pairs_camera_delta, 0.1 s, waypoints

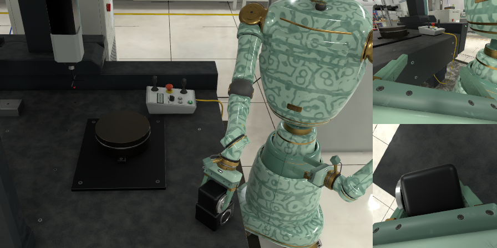R 86 244 1365, -32 91 26, -73 -41 55, 80. L 421 147 1578, -70 -37 60, 69 -15 71, 110. Camera 1093, 3 -81 -58

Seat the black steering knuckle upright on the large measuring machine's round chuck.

R: position x=-17 y=-14 z=+10 rotation rx=-9.2 ry=+5.6 rz=-8.1 grip=-10 | L: position x=-1 y=+0 z=+0 rotation rx=-0.1 ry=+0.0 rz=+0.0
